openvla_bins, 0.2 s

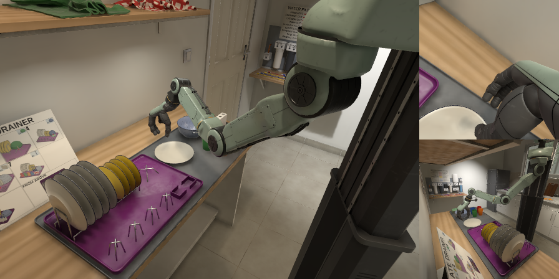R -227 -34 1225, 3 89 46, -86 -20 46, 42, tips 19 26 149, 30 87 150, 8 87 150, -13 48 80. Base. Camera 726, 9 -85 -52

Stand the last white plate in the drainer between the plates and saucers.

126 144 138 128 129 126 93 128 128 128 128 128 128 128 128 128 128 128 128 128 128 128
